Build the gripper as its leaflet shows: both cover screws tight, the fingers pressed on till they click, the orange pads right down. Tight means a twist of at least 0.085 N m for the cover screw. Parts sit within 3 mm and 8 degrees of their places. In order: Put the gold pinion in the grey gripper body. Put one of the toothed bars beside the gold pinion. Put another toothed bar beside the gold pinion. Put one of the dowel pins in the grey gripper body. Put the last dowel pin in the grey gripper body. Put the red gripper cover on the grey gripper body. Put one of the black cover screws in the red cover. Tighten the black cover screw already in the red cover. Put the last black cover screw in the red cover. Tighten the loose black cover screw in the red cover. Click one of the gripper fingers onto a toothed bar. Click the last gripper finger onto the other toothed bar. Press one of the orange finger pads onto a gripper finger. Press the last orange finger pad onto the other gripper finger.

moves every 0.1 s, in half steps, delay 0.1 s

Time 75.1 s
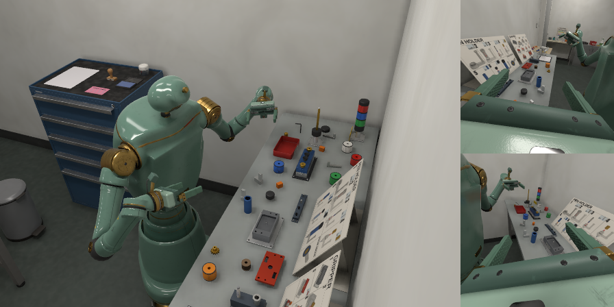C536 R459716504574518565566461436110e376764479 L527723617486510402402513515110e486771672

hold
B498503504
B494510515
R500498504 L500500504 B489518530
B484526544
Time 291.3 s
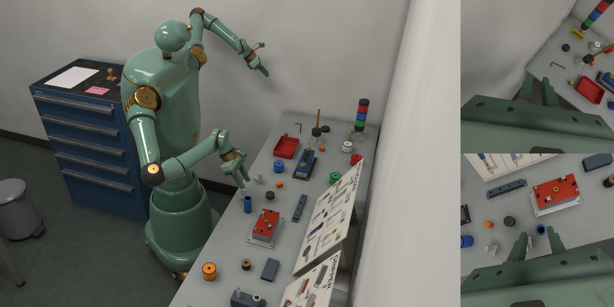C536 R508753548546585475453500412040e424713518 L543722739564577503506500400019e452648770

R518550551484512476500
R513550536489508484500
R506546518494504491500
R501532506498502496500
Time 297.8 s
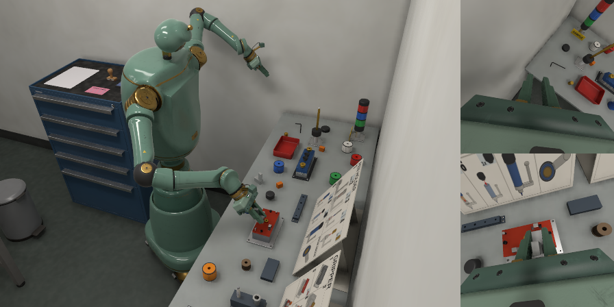C536 R522765509562574474461500408019e418710515 L543722739564577503506500400019e452648770

hold
R508500498
R518500494
R527502491500498500500
R532504489
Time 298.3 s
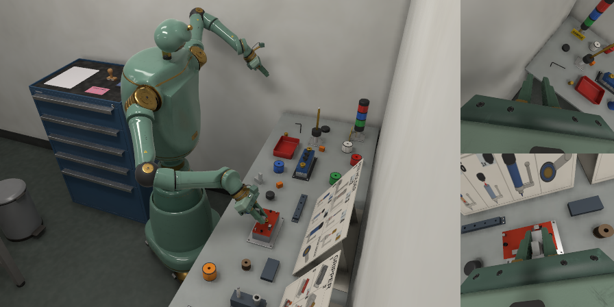C536 R524766509562574474461500408019e420711516 L543722739564577503506500400019e452648770

R526506492
R514510497
R506512499
R501512498
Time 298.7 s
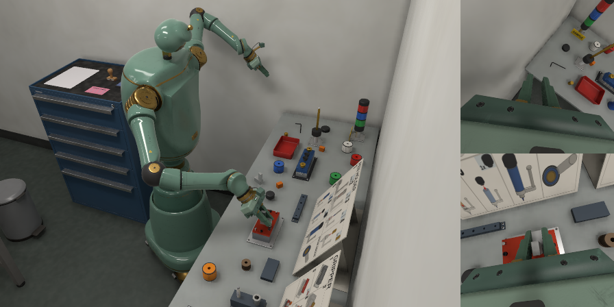C536 R530768507562574474461500408019e425712518 L543722739564577503506500400019e452648770

R500508500
hold
R497502501
hold
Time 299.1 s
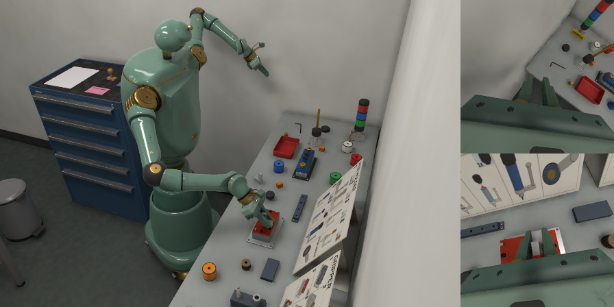C536 R530769507562574474462500408019e425713518 L543722738564577503506500400019e452648770

hold
hold
R499502502
R499506502
R499508502
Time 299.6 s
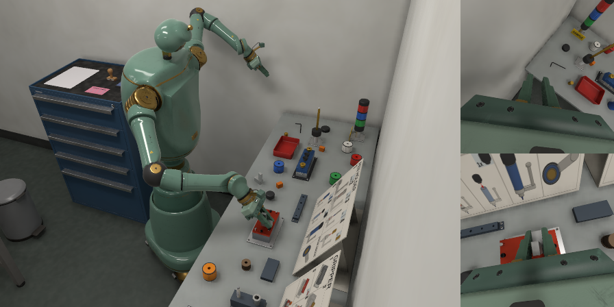C536 R530770507562574474462500408019e425713518 L543722739564577503506500400019e452648770

R499510502
R499510502
R499508502
R499508502
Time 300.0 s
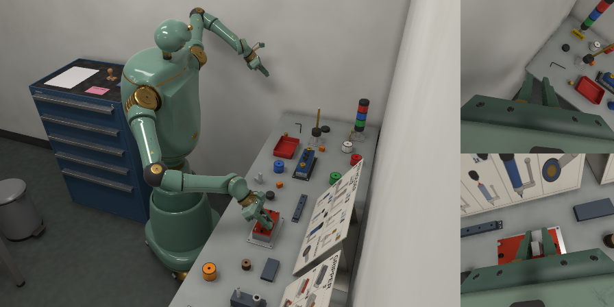C536 R530772507562574474461500408019e426714519 L543722738564577503505500400019e452648770

R499510502
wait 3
R499510502
hold
R499512502
hold
hold
R499510502
R499508502
R499504502
R498500503
